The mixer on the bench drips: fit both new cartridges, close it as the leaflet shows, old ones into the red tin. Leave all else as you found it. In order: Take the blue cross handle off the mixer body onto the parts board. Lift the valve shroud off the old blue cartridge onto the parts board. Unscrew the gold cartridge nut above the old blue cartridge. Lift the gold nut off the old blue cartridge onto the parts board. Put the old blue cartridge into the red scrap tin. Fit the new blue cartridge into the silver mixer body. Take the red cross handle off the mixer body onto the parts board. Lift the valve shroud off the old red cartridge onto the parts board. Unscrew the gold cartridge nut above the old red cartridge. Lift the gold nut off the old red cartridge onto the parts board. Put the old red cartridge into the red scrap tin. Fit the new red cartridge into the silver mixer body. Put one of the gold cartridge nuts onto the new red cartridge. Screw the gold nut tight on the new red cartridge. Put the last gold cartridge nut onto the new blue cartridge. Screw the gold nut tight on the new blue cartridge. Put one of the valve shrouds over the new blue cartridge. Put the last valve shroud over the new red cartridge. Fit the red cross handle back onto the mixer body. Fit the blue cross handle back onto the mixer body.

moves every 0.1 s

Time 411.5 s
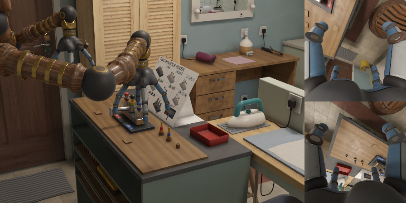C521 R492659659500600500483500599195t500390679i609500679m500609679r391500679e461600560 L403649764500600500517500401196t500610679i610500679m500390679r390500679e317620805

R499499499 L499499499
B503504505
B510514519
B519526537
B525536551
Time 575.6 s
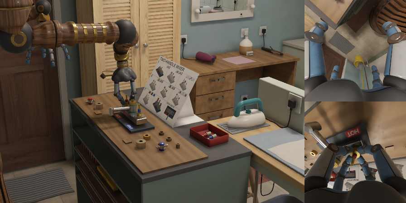C521 R469694775509598483573505568027t500477678i522500677m499523679r476500680e473586689 L360649820500600500543500410196t500610679i610500679m500390679r390500679e265621818

R499500499504544492500e497501505
R499500499504544492500t500509496i490500496m501486493
R499500499504544492500e498502502
R499500499504544492500e498502502
R499500499504544492500m500484492r518498490e497499505
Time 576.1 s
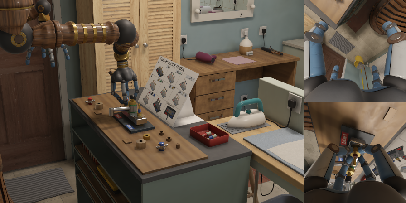C521 R469694775508598483599490489026t500479677i523501677m500525680r477500679e473586689 L360649820500600500543500410196t500610679i610500679m500390679r390500679e265621818

R499500499504543492500
R500500499503541492500
R500500499503536494500t500506497m499483491e497501505
R500500498502526495500
R499500498501515496500t500504498i492500496m499489494r511498494
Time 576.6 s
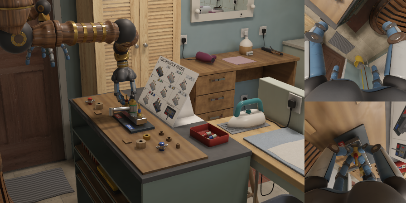C521 R469693775508598483570482431026t500479677i524501678m500525680r478501679e473585689 L360649820500600500543500410196t500610679i610500679m500390679r390500679e265621818

R499500499501507498500t500501500i498500499m500498499r502500499
R500499499t500499500i500501500m500501500r499500500
Ri501500500m500501500r498499500
Rt500498500i501500500m500501500r498499500
R499498499t500498500i502500500m500502500r498499500
R499497499499497500500t500494500i505500499m500505499r494499500
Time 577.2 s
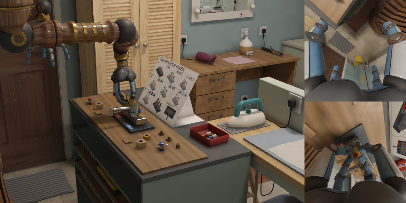C521 R469693775509598483568482429033t500475677i527501679m501528680r474501679e473585689 L360649820500600500543500410196t500610679i610500679m500390679r390500679e265621818

R499496499498491501500t500494501i505499500
R499496499498483502500i503499500m499502499
R499496499496472505500t500498501e496499505
R500496499495462507500e495498508
R500497499495457508500
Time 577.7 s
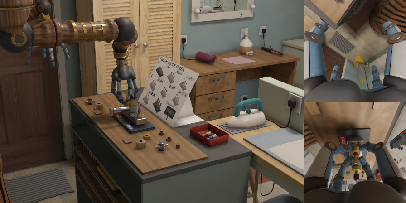C521 R469691775510598481595485473041t500470678i530500678m500531679r469500679e472584691 L360649820500600500543500410196t500610679i610500679m500390679r390500679e265621818

R499498498495455508500
R499500498496455509500e499503501
R500499499496455509500
R500499498495455508500e497501504
R499499498495455509500
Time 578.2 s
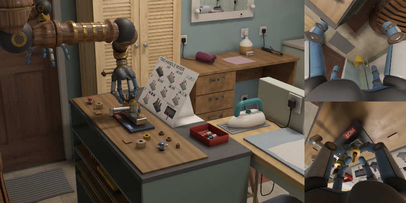C521 R469691775510598481581503558041t500470678i530500678m500531679r469500679e472585691 L360649820500600500543500410196t500610679i610500679m500390679r390500679e265621819

R499499499496455509500e498502503
R500500498496455509500
R500499499495455509500e497502503
R500499499495455509500
R500498499496455508500e498500503
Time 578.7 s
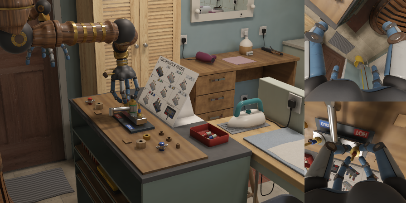C521 R469691775510598481505519598041t500470678i530500678m500531679r469500679e472586691 L360649820500600500543500410196t500610679i610500679m500390679r390500679e265621818

R499499498496455508500
R499499499496455509500
R499500498495455509500e498504502
R500499499495455509500e497500503
R499498499496455509500
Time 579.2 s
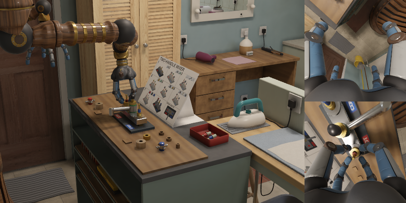C521 R469691775509598481425520563041t500470678i530500678m500531679r469500679e472586691 L360649820500600500543500410196t500610679i610500679m500390679r390500679e265621819

R499498499496455508500e498500503
R499500498496455508500
R499499499495455509500e497502503
R500499498495455509500
R500499499496455509500e498500503
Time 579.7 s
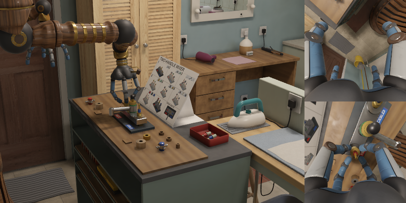C521 R469691775510598480402506481041t500470678i530500678m500531679r469500679e472586691 L360649820500600500543500410196t500610679i610500679m500390679r390500679e265621818

R500500498496455509500
R499499499496455509500e498501502
R499500498497456509500
R500503498498458508500
R500506497499462508500t500502500i498500500m500497500r503500500e501505498
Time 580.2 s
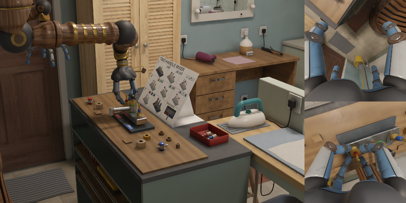C521 R469693775509598482450489414041t500470678i530500678m500531679r469500679e473587689 L360649820500600500543500410196t500610679i610500679m500390679r390500679e265621818

R500505497500472506500t500504500i496500500m500495500r505500500
R500502498501483503500t500504500m500495500r505500500
R499501498501492502500t500504501i496500501m500495500r506500500
Rt500504501i496500501m500495500r506500500
R500499499500500500500t500505500i501500500m500494500r506500500
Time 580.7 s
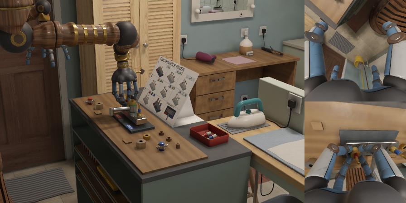C521 R469694774508599485472487405030t500475680i526500680m500525680r476500680e474588687 L360649820500600500543500410196t500610679i610500679m500390679r390500679e265621818

Rt500500499i501500499m500499499r503500499
R499500498500501500500t500505497i491500496m500493496r506500496
R500500498501507499500t500508496i486500495m500487494r511499494
R500499499502516497500t500511495i484500493m500485492r514499493
R499499499502528495500e497500505
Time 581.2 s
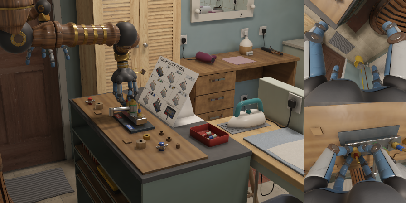C521 R469694774508599485455490411027t500477679i525500679m500524679r478500679e474588687 L360649820500600500543500410196t500610679i610500679m500390679r390500679e265621818

R499499499503537494500i485500493m500484492r515499493
R499499499504542493500t500512494i482501491m500483491r516500491e498502504
R500499498504545493500t500514493i479501489m499481490r518499490
R500499498504546493500e498502504
R500499498503546493500
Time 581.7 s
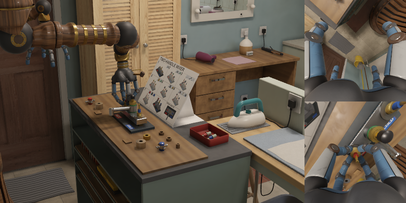C521 R469694775508599485403504475026t500476679i525499679m500522678r479500678e474588687 L360649820500600500543500410196t500610679i610500679m500390679r390500679e265621818

R499498498503545493500t500515492i480502489m499483491e497499505
R499498498504545492500
R499499498504545492500
R499498498503545492500i480503490m499485493e497502504
R499498498503546492500e497499504
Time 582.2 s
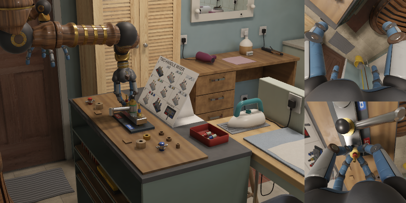C521 R469694775508599485421515559026t500476680i524499678m499521677r477499679e474588687 L360649820500600500543500410196t500610679i610500679m500390679r390500679e265621818

R499499498504546492500
R499499498503545493500e497501505
R499499498503545493500i483502491m502485493r521500488
R499499498503545492500e497501505
R499499498503545492500
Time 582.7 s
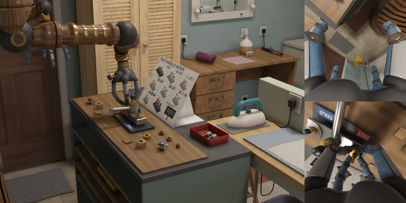C521 R470694775507599485498515599026t500476679i522500678m498522678r476499680e474588687 L360649820500600500543500410196t500610679i610500679m500390679r390500679e265621818

R499499498503546492500e497501504
R498499498503546492500
R498500499503545492500i484500492r522500487e496501505
R499500499504545493500
R499500499504545493500e498502503
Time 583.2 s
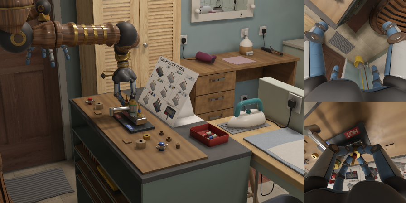C521 R469694774507599485577504564026t500477679i522501677m498523679r477501679e474588687 L360649820500600500543500410196t500610679i610500679m500390679r390500679e265620818

R499500498504545493500t499514493i485499493m502482491
R499500498507544496500e505503491
R500501497510543499500
R501502496511542502500t499513493i484501492m499480489r522495487e512506477
R501502497511541503500t499513493i483503492m496480489r521493488e511506478
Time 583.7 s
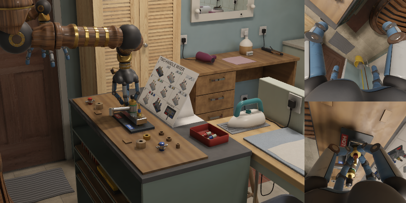C521 R470694774501600497599498486026t500477679i524496678m504524679r479505678e479589679 L360649820500600500543500410196t500610679i610500679m500390679r390500679e265621818

R500502498506541501500t499513493i482506491m493481490
R499502499502538500500t499514493i483509492m490481490r519489490
R499501499500528500500i484514492m487482490r518485490e499503501
R499501499500518500500i484518492r518481490
R500501499500509500500
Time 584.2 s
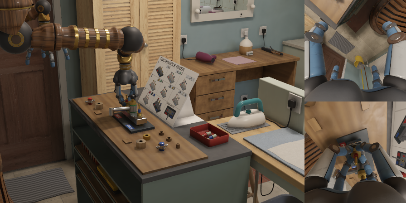C521 R469694774500600500579499439026t500478678i524495678m505524679r479504678e480591675 L360649820500600500543500410196t500610679i610500679m500390679r390500679e265621818

Ri484518492m487480490
hold
Rm486481489
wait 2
R500500499t500508496i488504495m495487494r513496494
Rt500502499i497502499m498497499r503498499
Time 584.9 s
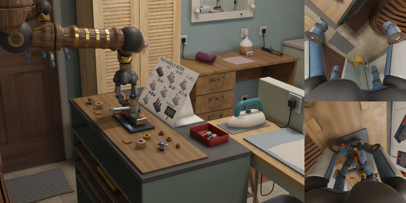C521 R469694774500600500579500439026t500478678i524498679m504524679r478503678e480591675 L360649820500600500543500410196t500610679i610500679m500390679r390500679e265621818

Rt500499500i501500500m501500500r499500500
R501500499t500499500i501501500m500501500r499499500
Rt500498500i502501500m499502500r498499500
R500499499t500498499i502501499m499503499r498499499
Rt500494499i505501499m499506499r494499499
